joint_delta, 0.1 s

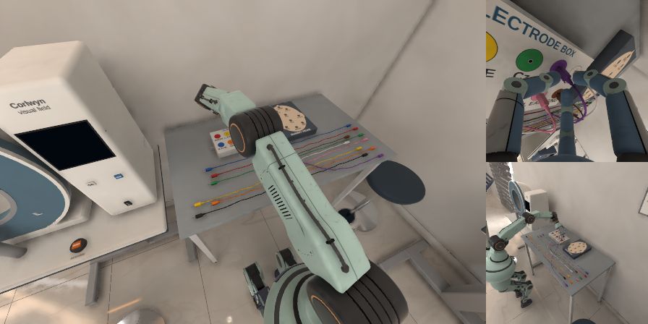R joints -8 54 47 -43 74 105, 669 -69 79, 9 -63 -77, 9 -76 64, 19, tips 0 -18 146, 15 9 146, -15 9 146. Torso joints 208. Base. Head -22 52. Camera 46 182 629, 57 -23 -79, -37 -93 0

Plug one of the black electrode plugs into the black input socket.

R500500500500500500504t500499500i502501500m498501500 B500500500
